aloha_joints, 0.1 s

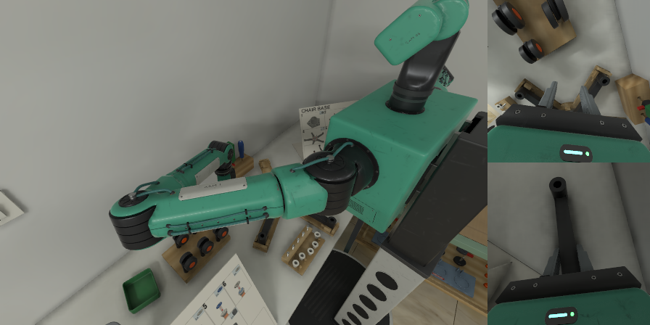R joints 72 81 -123 64 -13 25 -81, 486 -763 19, 55 9 -83, 16 -99 0, 32. L joints 86 62 -104 124 78 -76 123, 453 283 168, 0 0 -100, 86 -51 0, 46. Torso joints 687. Base. Camera -90 595 852, 61 -46 -65, -64 -77 -5
[1.504, 1.088, -1.823, 2.167, 1.364, -1.335, 2.146, 0.42, 1.263, 1.416, -2.151, 1.113, -0.220, 0.435, -1.413, 0.29, 0.687, 0.000, 0.000, 0.000]

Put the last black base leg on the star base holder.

[1.504, 1.090, -1.823, 2.169, 1.363, -1.335, 2.146, 0.42, 1.351, 1.465, -2.176, 1.149, -0.351, 0.458, -1.314, 0.00, 0.687, 0.000, 0.000, 0.000]
